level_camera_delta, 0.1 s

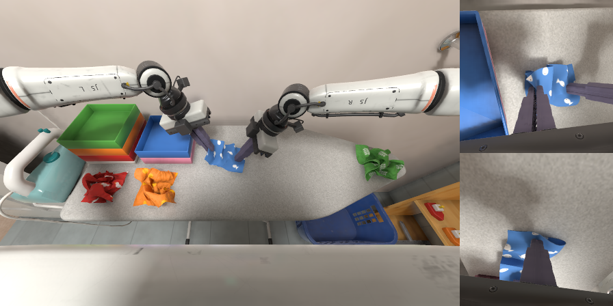R 32 447 293, -44 90 0, 0 0 -100, 0. L -70 418 317, 36 93 0, 93 -36 0, 3. Base. Head 0 55. Camera 1345, 0 82 57, 100 0 0

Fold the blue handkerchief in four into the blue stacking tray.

R500502493499500500501 L500500500500500500497 B500500500 E500500
